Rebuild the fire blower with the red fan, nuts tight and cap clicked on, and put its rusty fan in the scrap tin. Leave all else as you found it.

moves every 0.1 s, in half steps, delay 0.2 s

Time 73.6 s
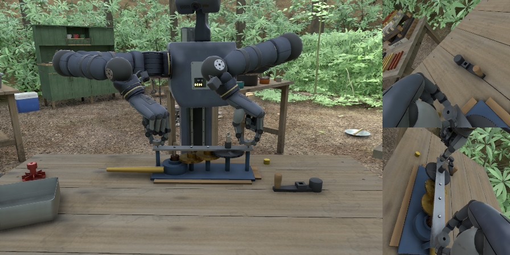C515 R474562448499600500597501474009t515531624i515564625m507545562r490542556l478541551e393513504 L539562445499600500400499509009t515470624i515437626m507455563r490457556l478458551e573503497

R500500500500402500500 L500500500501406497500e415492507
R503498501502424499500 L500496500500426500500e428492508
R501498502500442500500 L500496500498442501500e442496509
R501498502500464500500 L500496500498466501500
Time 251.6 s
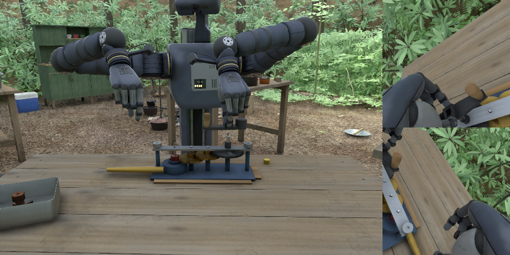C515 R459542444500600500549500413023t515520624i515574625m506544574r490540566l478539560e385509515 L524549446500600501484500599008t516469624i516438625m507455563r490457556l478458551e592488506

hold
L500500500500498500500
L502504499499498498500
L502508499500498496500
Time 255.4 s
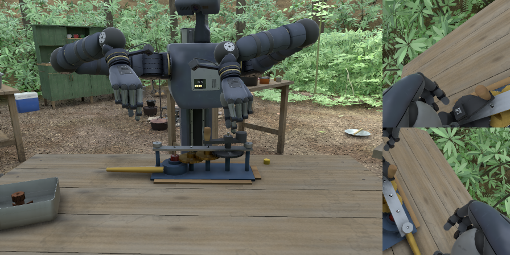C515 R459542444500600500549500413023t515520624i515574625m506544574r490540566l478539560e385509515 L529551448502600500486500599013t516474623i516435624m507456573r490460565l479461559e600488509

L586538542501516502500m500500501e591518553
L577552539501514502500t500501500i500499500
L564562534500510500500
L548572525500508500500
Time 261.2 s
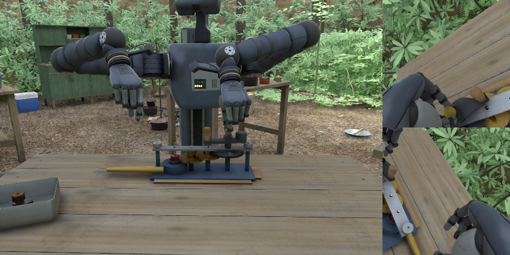C515 R459542444500600500549500413023t515520624i515574625m506544574r490540566l478539560e386509515 L524555446498600498487502599005t515467624i516439626m506455563r490458556l478459551e594490505

Lt500501500i500499500r500501500
Lt500502500i500498500r500501500
Lt500503500i500497500
Lt500504500i499496500
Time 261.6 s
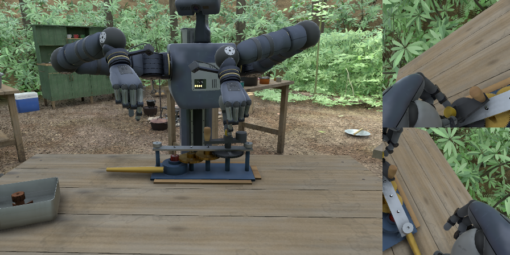C515 R459542444500600500549500413023t515520624i515574625m506544574r490540566l478539560e386509515 L524555446498600498487502599008t515469624i516437626m506455563r490459556l478459551e594490505

Lt500506500i499493500m500502503r500501504l500500503
Li500495500m500501504l500501503
Lm500501507r500499505l500502506
Lm500500504r500500505
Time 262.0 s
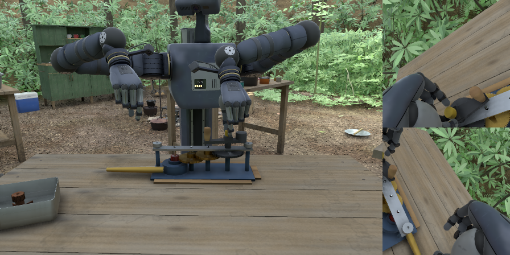C515 R459542444500600500549500413023t515520624i515574625m506544574r490540566l478539560e386509515 L524555446498600498487502599016t515475624i515431626m506456566r490460559l478459553e594490505

Lt500501500r500501504l500500503
Lm500500502r500501503l501500502
Lr500500502
Lm500500502
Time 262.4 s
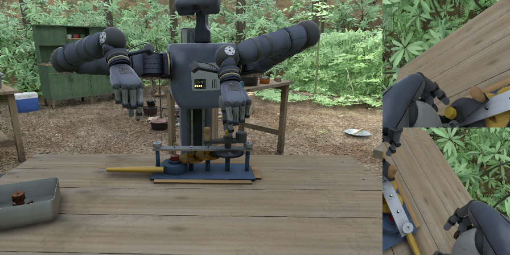C515 R459542444500600500549500413023t515520624i515574625m506544574r490540566l478539560e386509515 L524555446498600498487502599018t515476624i515430626m506457571r490460565l479461559e594490505

L500496500m500500502l500500501
L502480499m500500502
L502464493m500500502
L505474474503500497500
L507498461505500496500
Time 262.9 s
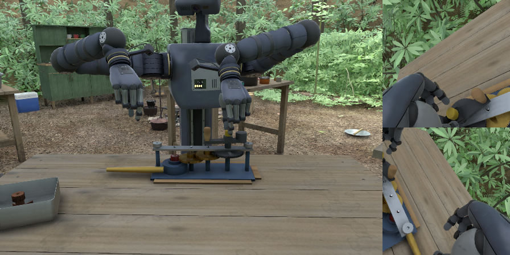C515 R459542444500600500549500413023t515520624i515574625m506544574r490540566l478539560e385509515 L524551445498600498487502599018t515476624i515430626m506457573r490460566l478461560e594489506

L504520471
L501528487
L502528499
R500500500 L503538501
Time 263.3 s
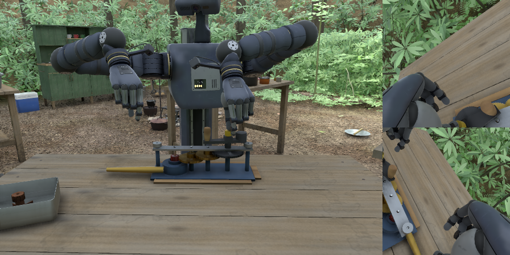C515 R459542444500600500549500413023t515520624i515574625m506544574r490540566l478539560e386509515 L525552440500600500487500599019t514477624i515430626m506457574r490460566l478461560e592490505

L504540499
L503534497t501500501
L503514497
L503486497
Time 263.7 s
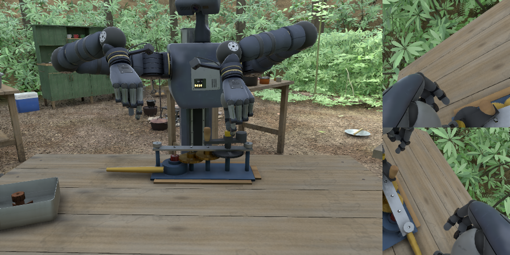C515 R459542445500600500549500413023t515520624i515574625m506544574r490540566l478539560e385509515 L525552440499600501487499599018t514476624i515430626m506457574r490460566l478461560e592491504

L501446497
L500408500
L501410504
L501436502
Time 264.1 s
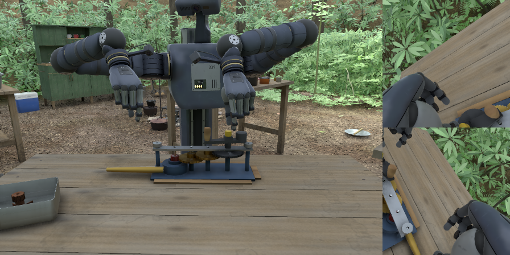C515 R459543444500600500549500413023t515520624i515574625m506544574r490540566l478539560e386510515 L526542439500600501486499599018t515476625i515430626m506457574r490460566l478461560e592486506

L500470500
L499490498
hold
hold
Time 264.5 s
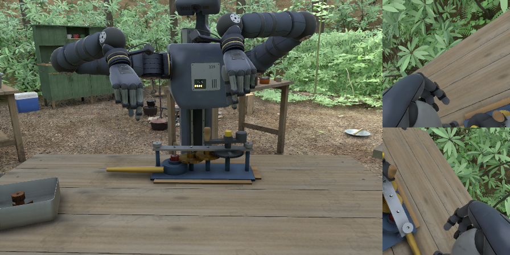C515 R459542444500600500549500413023t515520624i515574625m506544574r490540566l478539560e385509515 L525534440500600501487500599018t515476625i515430626m506457574r490460566l478461560e591483508

hold
hold
hold
hold
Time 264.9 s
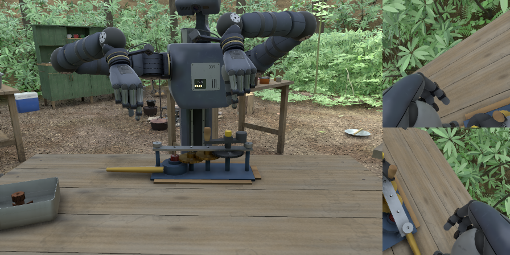C515 R459542444500600500549500413023t515520624i515574625m506544574r490540566l478539560e385509515 L526534440500600500487500599018t515476625i515430626m506457574r490460566l478461560e591483508

hold
hold
hold
hold
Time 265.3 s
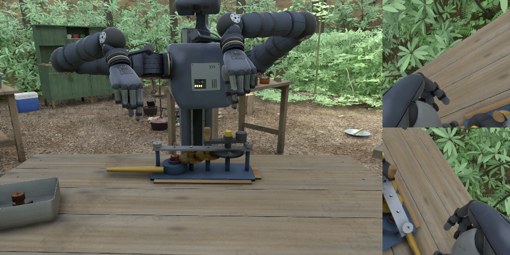C515 R459542444500600500549500413023t515520624i515574625m506544574r490540566l478539560e385509515 L526534440500600500487500599018t515476625i515430626m506457574r490460566l478461560e591483508

hold
hold
hold
hold
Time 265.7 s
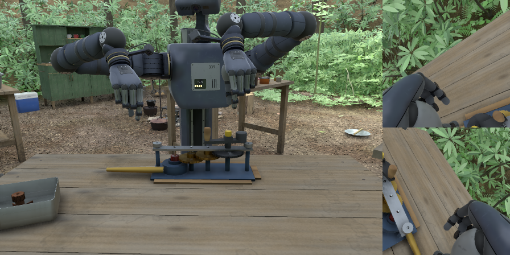C515 R459542444500600500549500413023t515520624i515574625m506544574r490540566l478539560e385509515 L526534440500600500487500599018t515476625i515430626m506457574r490460566l478461560e591483508

done
